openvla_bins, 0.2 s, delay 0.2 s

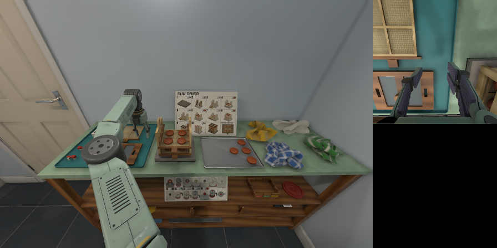R -270 62 768, 0 84 55, 100 0 -1, 57. Base. Camera 541, 0 -84 -55

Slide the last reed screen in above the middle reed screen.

128 128 128 129 128 129 121 155 151 128
